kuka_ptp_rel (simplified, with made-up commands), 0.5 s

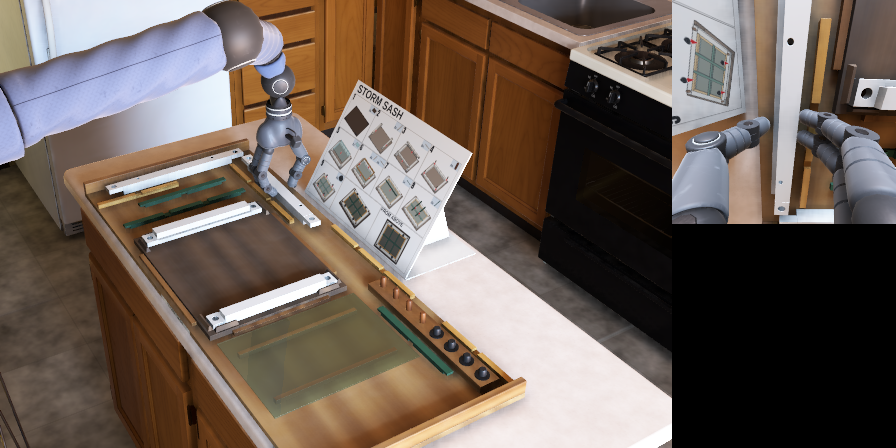R joints 96 -1 -123 63 -63 20 -19, 908 102 45, 0 0 -100, -100 7 0, 37, tips 0 -30 177, 15 29 178, -15 29 178. Torso joints 837. Base. Camera -60 -1521 1150, 48 69 -54, 82 -57 1

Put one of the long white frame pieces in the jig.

PTP_REL {A1 -0.26, A2 0.05, A3 0.10, A4 0.23, A5 0.08, A6 -0.38, A7 0.18}
GRIP(36.8)
